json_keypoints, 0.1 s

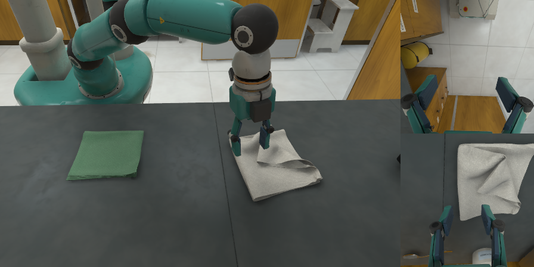R 500 -611 963, 11 -9 -99, 97 21 9, 49. L 436 -53 1090, 0 0 -100, 0 100 0, 96. Camera 368 -983 1350, 5 73 -69, 100 -5 2
{"right": {"points": [486.7, -600.7, 1082.1, 466.1, -618.7, 960.2, 533.5, -604.0, 966.4]}, "left": {"points": [435.9, -53.3, 1209.6, 435.8, 4.5, 1089.6, 435.8, -111.5, 1089.7]}}

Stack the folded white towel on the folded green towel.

{"right": {"points": [485.2, -603.7, 1055.9, 469.4, -618.5, 934.2, 527.2, -606.0, 939.7]}, "left": {"points": [435.7, -53.3, 1209.7, 435.7, 4.6, 1089.6, 435.7, -111.4, 1089.8]}}
